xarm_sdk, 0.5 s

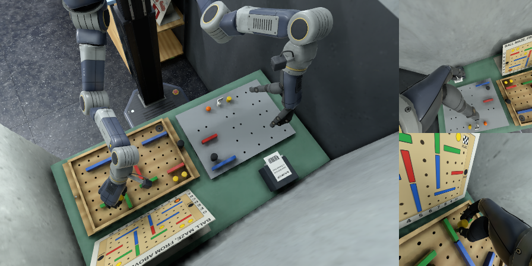R 607 -409 111, -1 0 -100, 45 -89 0, 15, tips 14 30 124, 24 60 125, 7 61 125, -10 43 56, -22 42 51. L 648 96 464, -30 -29 -91, -93 -13 34, 96, tips 15 12 123, 21 -106 124, 4 -106 125, -13 -107 122, -28 -104 102. Base. Camera 808 -269 1035, -29 26 -92, 50 86 8
right.set_servo_cartesian([607.3, -409.3, 110.8, -179.7, 0.3, 26.8])
right.set_gripper_position(137)
right.move_thumb(14.4, 30.4, 124.3)
right.move_index(23.8, 60.5, 125.3)
right.move_middle(6.7, 61.4, 125.3)
right.move_ring(-10.4, 42.7, 55.9)
right.move_little(-21.8, 41.6, 50.8)
left.set_servo_cartesian([648.2, 96.0, 464.2, 159.3, -13.6, -77.2])
left.set_gripper_position(850)
left.move_thumb(15.1, 12.0, 123.1)
left.move_index(21.1, -105.7, 124.2)
left.move_middle(4.0, -106.2, 125.3)
left.move_ring(-12.5, -106.9, 121.5)
left.move_little(-28.1, -104.4, 102.2)
base.move(0.0, 0.0, 0.0)

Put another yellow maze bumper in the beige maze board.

right.set_servo_cartesian([628.1, -481.6, 77.0, -180.2, 0.0, 14.2])
right.set_gripper_position(2)
right.move_thumb(16.0, 43.4, 120.5)
right.move_index(22.9, 53.9, 123.7)
right.move_middle(6.6, 56.1, 123.3)
right.move_ring(-10.6, 43.0, 55.8)
right.move_little(-21.4, 41.6, 50.7)
left.set_servo_cartesian([648.4, 95.7, 464.2, 159.2, -13.6, -77.2])
